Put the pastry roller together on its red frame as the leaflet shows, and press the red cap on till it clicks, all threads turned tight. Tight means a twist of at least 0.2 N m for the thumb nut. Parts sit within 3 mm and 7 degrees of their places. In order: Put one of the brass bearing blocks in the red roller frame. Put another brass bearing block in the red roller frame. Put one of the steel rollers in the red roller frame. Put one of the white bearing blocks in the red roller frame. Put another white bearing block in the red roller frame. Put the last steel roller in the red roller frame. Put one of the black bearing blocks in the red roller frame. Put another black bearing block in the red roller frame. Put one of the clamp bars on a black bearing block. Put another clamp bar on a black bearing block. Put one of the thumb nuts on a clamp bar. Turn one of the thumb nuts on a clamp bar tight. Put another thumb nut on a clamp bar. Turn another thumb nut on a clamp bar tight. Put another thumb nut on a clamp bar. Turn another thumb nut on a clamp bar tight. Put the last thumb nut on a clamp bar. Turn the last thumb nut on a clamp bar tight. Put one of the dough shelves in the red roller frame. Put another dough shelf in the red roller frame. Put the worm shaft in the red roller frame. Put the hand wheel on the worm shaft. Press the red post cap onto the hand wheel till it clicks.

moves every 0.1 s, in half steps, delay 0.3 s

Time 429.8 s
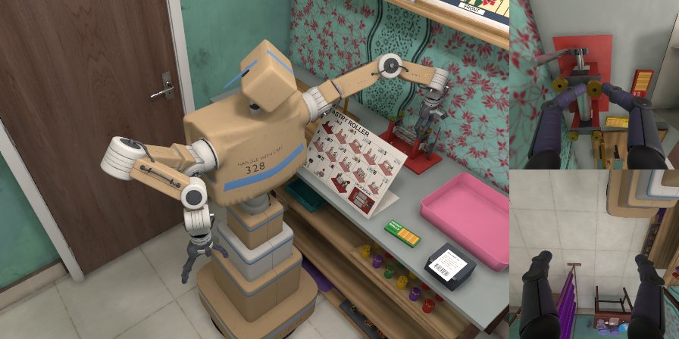C543 R457777438500600500580500560126t500426646i500574647e411681457 L674790616500600500419500441020t500519645i500482646e618707610

L494496500
hold
hold
L496496502
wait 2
L496500502
L496508502502500498500
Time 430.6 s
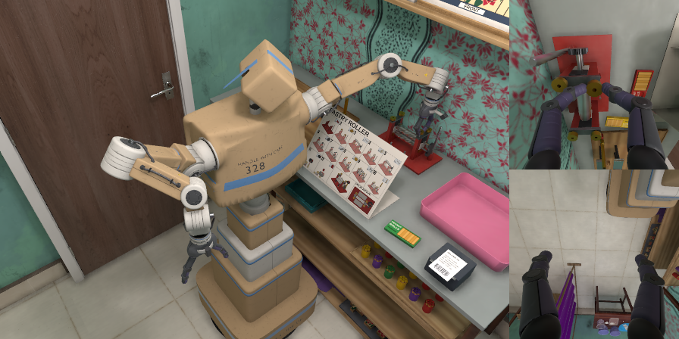C543 R457777438500600500580500560126t500426646i500574647e411681457 L674790616500600500419500441020t500519645i500482646e618706610

L498512502
L498510500
L498506500
L496502500
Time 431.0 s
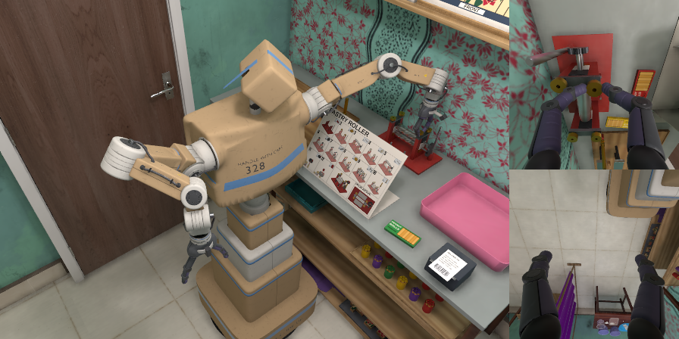C543 R457777438500600500580500560126t500426646i500574647e411681457 L674792616500600501419500441020t500519645i500482646e618707610

L496500502
hold
hold
L496498502500534500500t500484494i500523491
